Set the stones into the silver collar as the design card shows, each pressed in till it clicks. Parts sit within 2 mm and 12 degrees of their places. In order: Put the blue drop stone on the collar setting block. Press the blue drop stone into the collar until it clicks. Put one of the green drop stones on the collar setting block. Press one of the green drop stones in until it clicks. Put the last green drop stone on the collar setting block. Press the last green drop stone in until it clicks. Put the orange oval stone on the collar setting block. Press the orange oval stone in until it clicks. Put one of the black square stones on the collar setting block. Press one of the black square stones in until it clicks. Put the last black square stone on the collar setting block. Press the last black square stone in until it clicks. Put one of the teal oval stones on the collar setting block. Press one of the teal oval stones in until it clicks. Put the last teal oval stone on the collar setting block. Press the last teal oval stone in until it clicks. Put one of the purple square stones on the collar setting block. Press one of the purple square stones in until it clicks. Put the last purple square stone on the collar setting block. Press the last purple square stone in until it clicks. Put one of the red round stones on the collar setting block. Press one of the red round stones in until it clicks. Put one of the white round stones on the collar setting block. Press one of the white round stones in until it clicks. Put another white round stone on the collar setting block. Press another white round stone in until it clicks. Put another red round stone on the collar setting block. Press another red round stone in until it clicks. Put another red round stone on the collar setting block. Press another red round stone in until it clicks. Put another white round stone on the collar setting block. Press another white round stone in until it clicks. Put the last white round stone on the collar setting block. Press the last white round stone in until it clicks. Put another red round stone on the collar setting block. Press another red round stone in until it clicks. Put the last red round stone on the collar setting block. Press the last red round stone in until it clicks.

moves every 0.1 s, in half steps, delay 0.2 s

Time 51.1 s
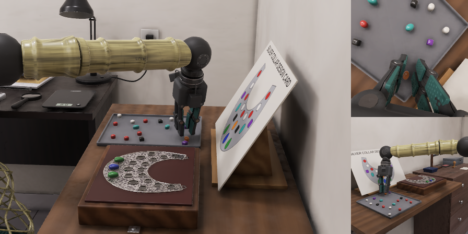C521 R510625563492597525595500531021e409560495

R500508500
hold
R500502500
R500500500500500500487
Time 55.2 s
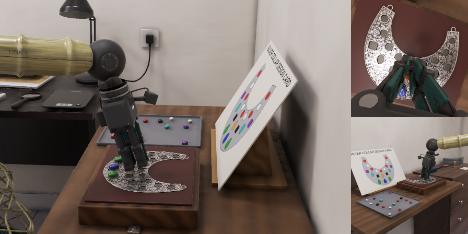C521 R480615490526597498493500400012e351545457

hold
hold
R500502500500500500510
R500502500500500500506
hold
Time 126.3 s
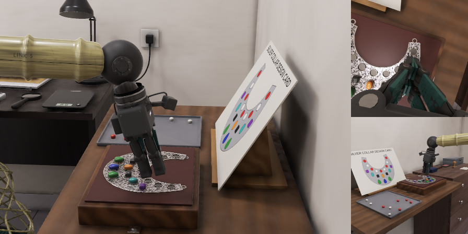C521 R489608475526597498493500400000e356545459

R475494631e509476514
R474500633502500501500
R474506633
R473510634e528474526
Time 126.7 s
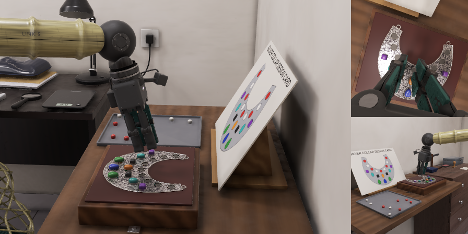C521 R484606502526597497493499400021e357539462

R473514634e534478528
R474518633e541478533
R475524631e544478538
R475530628e549480541
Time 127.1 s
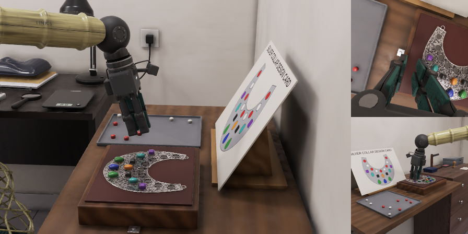C521 R478608530526597497493499400021e364533468

R477536612e549484541
R481538593e545490536
R486542566e537502525
R491540546
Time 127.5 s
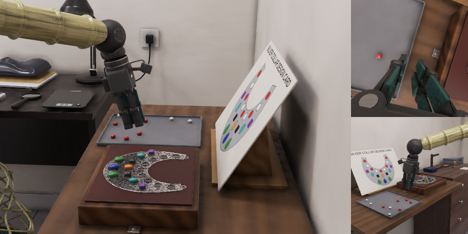C521 R473616554526597497493499400021e374529477

R495532524
R499520512
R500510503
R500504500
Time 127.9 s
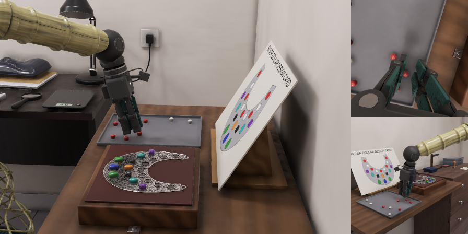C521 R472623561526597498493500400021e379530480

hold
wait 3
R500502500
hold
R500500500
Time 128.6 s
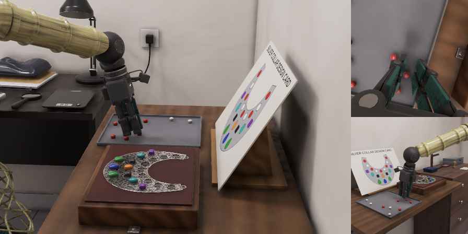C521 R472623560526597498493500400021e379530479

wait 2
R500504500
R499510502
R499514502
R499514502
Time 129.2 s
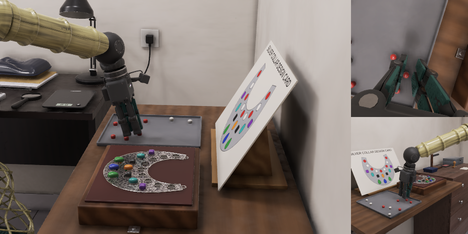C521 R472624560526597498493500400021e379531480

R500510500
R500508500
hold
hold
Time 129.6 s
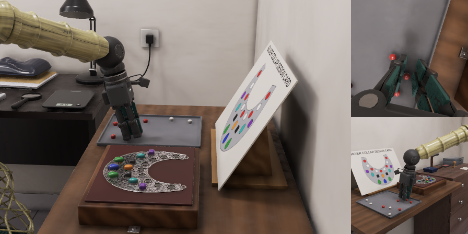C521 R472627560526597498493500400021e380531480

R499500502500500500487
hold
hold
hold
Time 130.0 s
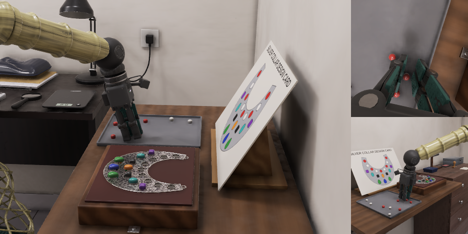C521 R472627560526597498493500400014e380531480

hold
hold
R500488500e498502499
R501474498e492496497
R503456482e480490490
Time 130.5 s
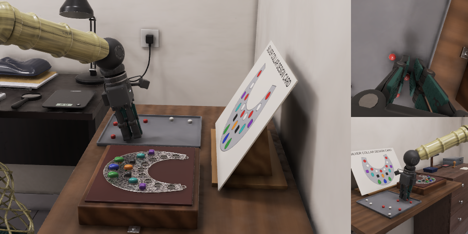C521 R472626560526597498493500400012e380532479

R509442462e469490482
R515442436e460496473
R519450414e455504467
R519462404e456512465
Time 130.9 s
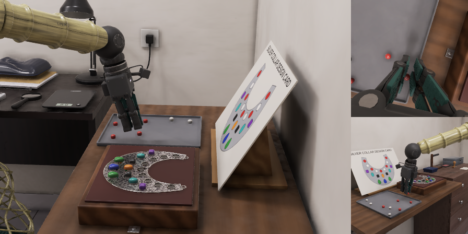C521 R474614550526597498493500400012e374530476

R521468401e459516467
R523474398e464520468
R522480397e469518472
R522488397e472518474
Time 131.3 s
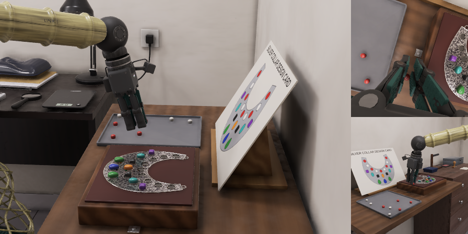C521 R479608528525597499493500400012e365534468

R522492397e475522477
R523496395e480522480
R522502399e483522482
R518508411e488520486
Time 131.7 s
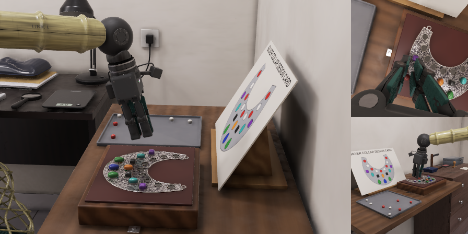C521 R483607508525597499493500400012e359538463

R516514425e491520488
R512520447
R509526464
R503524482
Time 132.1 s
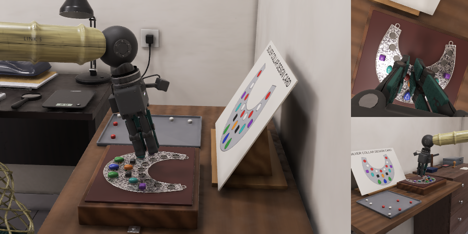C521 R486610492525597498493500400012e357542460

R501516496
R499506502
hold
hold
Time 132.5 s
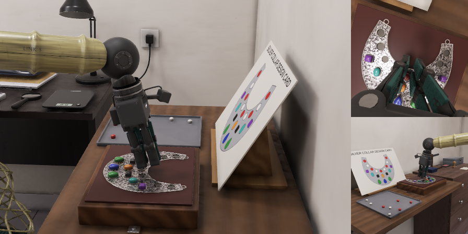C521 R487614489525597498493500400012e357544460

hold
hold
hold
R500498503
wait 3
R500502503
R500504503
R500506503
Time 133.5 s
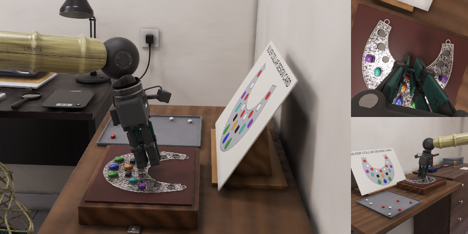C521 R487614489526597498493500400012e358544460

R500506500
R500504500
R499504502
R499502502
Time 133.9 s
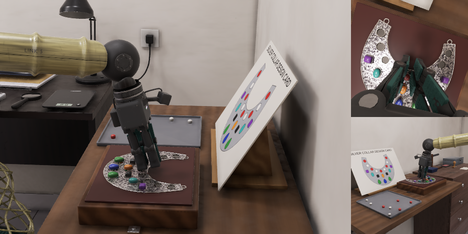C521 R487615489526597498493500400012e358544460

hold
hold
R500502500500500500510
R499500502500500500506
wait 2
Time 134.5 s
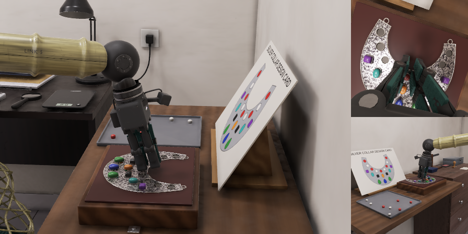C521 R487615489526597498493500400019e358544460

R502494501
R503486500
R504482501
R506486502
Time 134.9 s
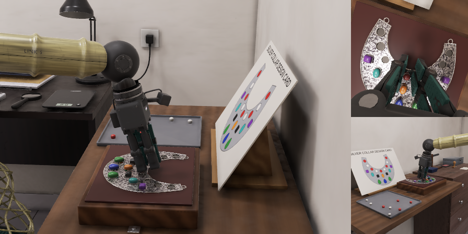C521 R487614489526597498493500400019e358544460

R508492503
hold
R502498501
R500498500500500500481
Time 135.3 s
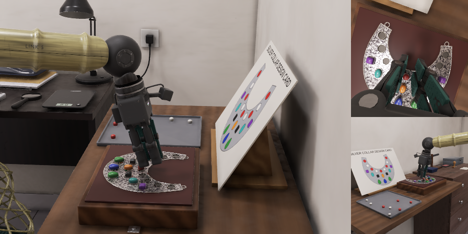C521 R488612489526597498493500400019e359543461

hold
hold
hold
R499500502
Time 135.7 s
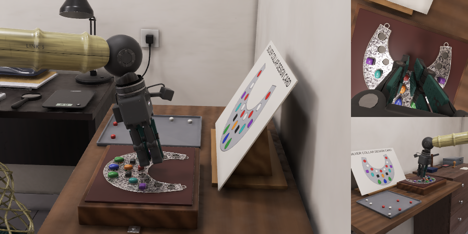C521 R488612489525597498493500400000e359543461

R499504502
R500510500
R502512501
R500510503e501510496
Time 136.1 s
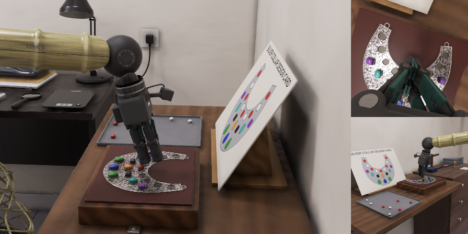C521 R488613489525597498493500400000e359543461

R499514502
R500516500
R500516500
hold
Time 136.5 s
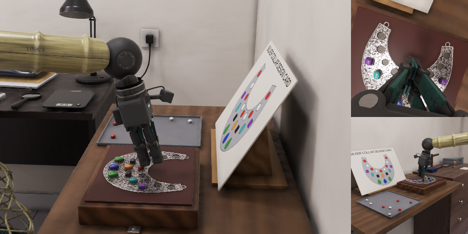C521 R488614489526597498493500400000e359544460

hold
R499502502
R500488507
R495470534
R491456566500498500521e506478512
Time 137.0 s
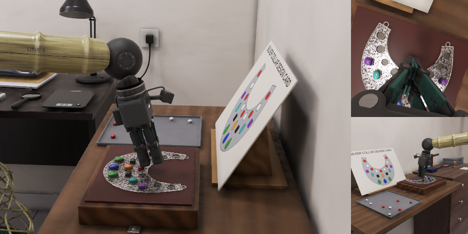C521 R488613489525597498493500400000e359544461

R486464599500494500500e511476516
R484482620500492500500e519474521
R483494627500490500500e527476525
R481498630500488500500e531474528
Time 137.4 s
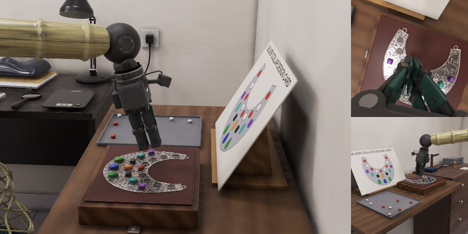C521 R486607505526597499496500400021e361538464

R481502630502488501500e536476532
R482506631502486501500e541478535
R483510627502486501500e545480541
R482512629500488500500e548480543
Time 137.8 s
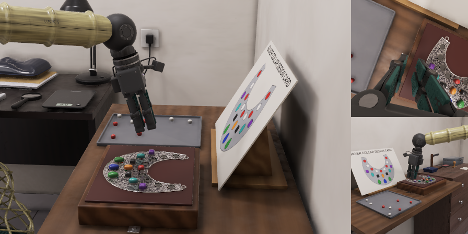C521 R482606533526597501504500400021e369533471

R482514629500488500500e550482547
R482518629502486501500e554484552
R483524627502486501500e557488554
R483528624503488500500e557490557
